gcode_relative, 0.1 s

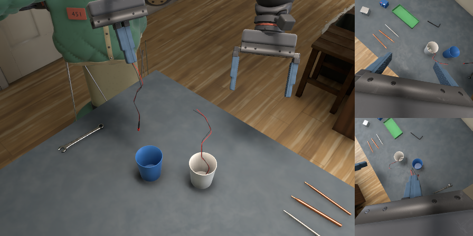R 653 154 284, 51 18 -84, 32 -95 0, 0. L 710 433 218, 58 -19 -79, -31 -95 0, 110. Camera 1211 187 679, -68 8 -73, 12 99 0

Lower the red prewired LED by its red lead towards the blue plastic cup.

T1 G91 G1 X13.0 Y-3.2 Z4.5
T2 G91 G1 X-0.4 Y0.2 Z0.2
